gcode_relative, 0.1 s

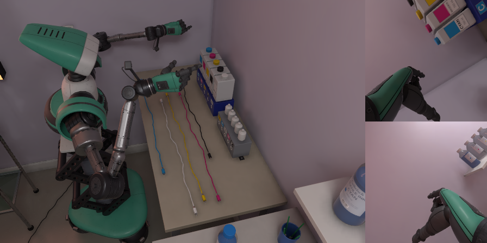R 452 -270 579, 78 61 9, 58 -77 26, 72, tips 15 -12 123, 15 105 124, 6 44 75, -10 40 66, -21 39 60. L 606 441 374, 57 82 -5, -82 57 -1, 71, tips 15 12 123, 15 -104 124, 6 -44 75, -10 -40 66, -21 -39 60. Base. Camera 237 -1101 1138, 17 69 -70, 97 -24 -1

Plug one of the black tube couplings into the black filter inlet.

T1 G91 G1 X0.0 Y0.0 Z0.0 A0.0 B0.0 C0.0 S71.9
T2 G91 G1 X-17.9 Y13.1 Z-24.6 A-6.5 B2.9 C5.2 S71.1
